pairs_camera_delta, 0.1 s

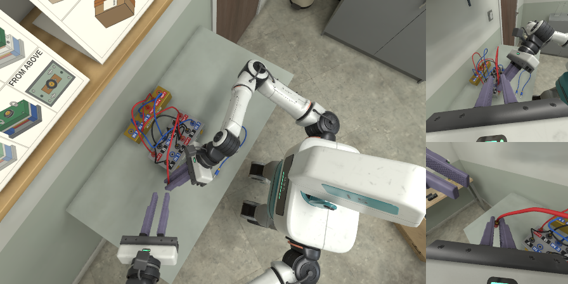R -145 140 759, -71 53 47, -23 -80 55, 13. L -145 157 636, 2 -67 74, 100 2 -1, 22. Base. Camera 1085, 0 -22 -97

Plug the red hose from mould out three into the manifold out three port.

R: position x=+2 y=-2 z=+0 rotation rx=+0.3 ry=-0.1 rz=-0.2 grip=-13 | L: position x=+1 y=+1 z=+1 rotation rx=-0.2 ry=-0.1 rz=-0.5 | base forward=+0 left=+0 turn_left=+0.0
